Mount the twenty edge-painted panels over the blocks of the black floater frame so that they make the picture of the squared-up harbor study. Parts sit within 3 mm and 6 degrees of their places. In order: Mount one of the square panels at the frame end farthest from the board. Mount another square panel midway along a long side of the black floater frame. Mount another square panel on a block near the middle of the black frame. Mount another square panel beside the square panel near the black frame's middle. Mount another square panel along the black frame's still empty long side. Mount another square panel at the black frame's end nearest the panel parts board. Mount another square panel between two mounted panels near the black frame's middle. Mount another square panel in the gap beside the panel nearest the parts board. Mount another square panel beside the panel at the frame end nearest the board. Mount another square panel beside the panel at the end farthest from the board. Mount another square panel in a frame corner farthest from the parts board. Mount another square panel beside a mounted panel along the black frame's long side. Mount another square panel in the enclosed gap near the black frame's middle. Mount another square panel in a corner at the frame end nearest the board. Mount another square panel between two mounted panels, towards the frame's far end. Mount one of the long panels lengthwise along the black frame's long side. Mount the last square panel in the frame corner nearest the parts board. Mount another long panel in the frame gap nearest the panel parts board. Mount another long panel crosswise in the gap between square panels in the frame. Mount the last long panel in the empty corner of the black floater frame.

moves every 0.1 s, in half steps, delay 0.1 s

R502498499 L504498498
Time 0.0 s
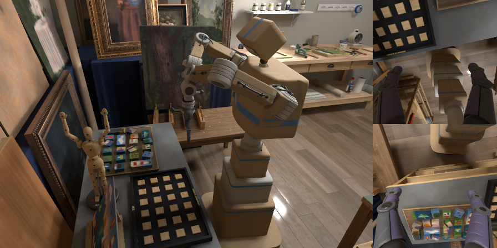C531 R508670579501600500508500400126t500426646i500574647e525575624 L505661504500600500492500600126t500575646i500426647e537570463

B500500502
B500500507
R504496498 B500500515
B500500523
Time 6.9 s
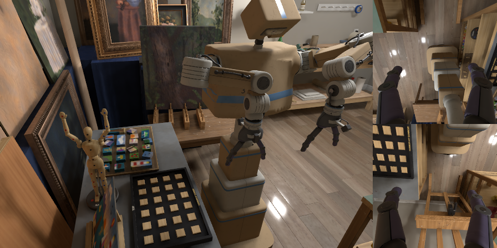C531 R560641428500600501596500527126t500426646i500574647e510558433 L634632440500600500404500472126t500575646i500426647e669546479

R501454502e503468497 L502456504e498462496
R499454503e501466497 L500456504e498462496
R500452504e501464497 L500452504e497460497
R502454504e504466498 L502454504e498462496
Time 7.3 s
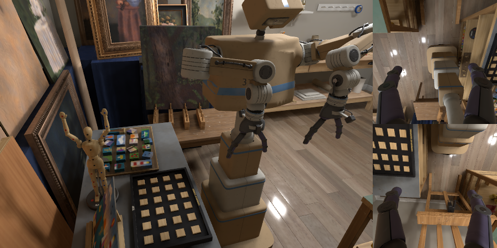C531 R560631428500600501596500527126t500426646i500574647e510551433 L634623440500600500404500472126t500575646i500426647e669537479

R502452504e504462498 L502452504e498460496
R499452503e504458498 L500452504e498460496
R499452503e502456499 L500452504e498462496
R500454504e503456501 L501454502e498462496
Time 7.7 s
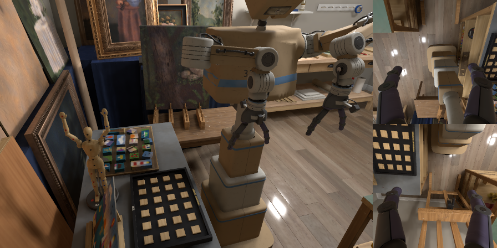C531 R560622428500600501596500527126t500426646i500574647e510541433 L634613440500600500404500472126t500575646i500426647e670528479

R502462504e504462498 L501464502e498468495
R502472504e504470498 L502472504e499476494
R501484502 L500484504e499492494
hold
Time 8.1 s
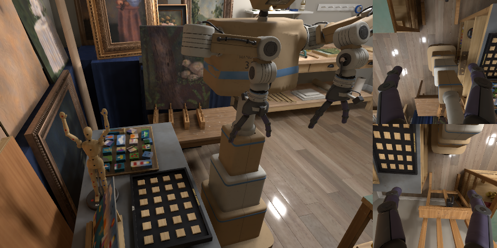C531 R560616428500600501596500527126t500426646i500574647e510535433 L634607440500600500404500472126t500575646i500426647e670523478

hold
R500494504
hold
hold
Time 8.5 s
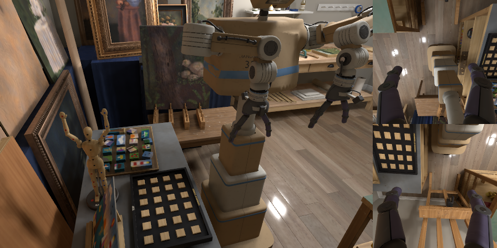C531 R560616428500600501596500527126t500426646i500574647e510535433 L634607440500600500404500472126t500575646i500426647e670523478

R487510486500488500500e495492502 L502496504
R472524467500474500500e485486505
R446534450500460500500e475482507
R426540439500450500500e466492507
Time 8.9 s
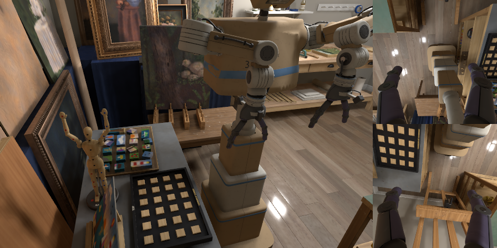C531 R554621421499600501590500544126t500426646i500574647e507532434 L634607440500600500404500472126t500575646i500426647e670523478

R407540441500446500500
R395538447501444502500
R386532457499446503500
R382526463499448503500
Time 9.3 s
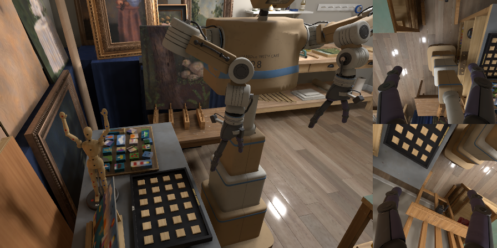C531 R533630409499600502566499575126t500426646i500574647e494535436 L634607440500600500404500472126t500575646i500426647e670523478

R381518470499452503500e440520518
R378512474499454503500e440518523
R376508479499454503500e445524523
R380502482499458503500e450518525
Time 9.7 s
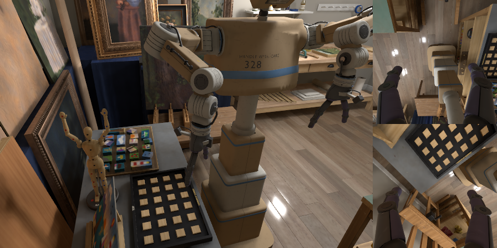C531 R507634402498600501537500593126t500426646i500574647e480539441 L634607440500600500404500472126t500575646i500426647e670523478

R375500486500460504500e458514523
R373496487499460503500e464510523
R375494491499462503500e468516521
R377492494499464503500e473514519
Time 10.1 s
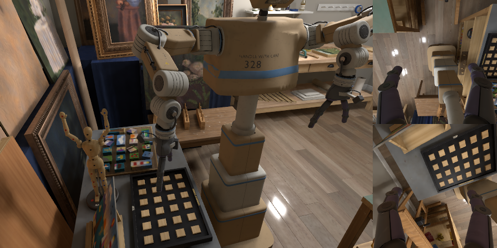C531 R480634399497600501510500600126t500426646i500574647e471541447 L634607440500600500404500472126t500575646i500426647e670523478

R374490498499464503500e483514512
R377488499499466503500e494518501
R376488503499468503500e507522490
R387488507501470502500e531528473
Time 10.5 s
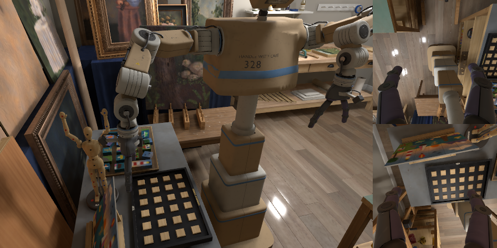C531 R452632398497600500485500599126t500426646i500574647e468545449 L634607440500600500404500472126t500575646i500426647e671522478

R409490508499476503500e540538467
R434488506497482503500e537538470
R466490507499490503500e525524482
R492492506e514512492
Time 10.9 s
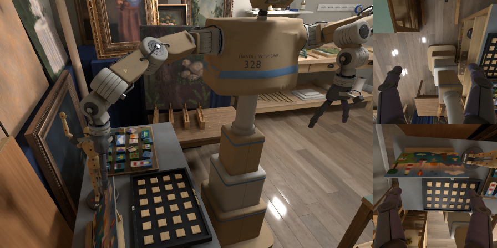C531 R437631398496600499472500596126t500426646i500574647e474551444 L634607440500600500404500472126t500575646i500426647e671523478

hold
hold
hold
hold
R523504522t500512500i500488500e464478527
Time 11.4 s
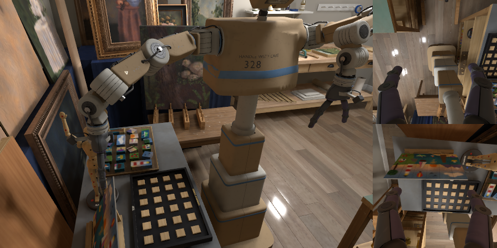C531 R437631398496600499472500596126t500426646i500574647e474551444 L634607440500600500404500472126t500575646i500426647e671523478

R543506537499500503500
R561504552498500505500t500510499i500490499
R570506563497500508500t500507499i500490499
R577512573497500508500t500506500i500489500
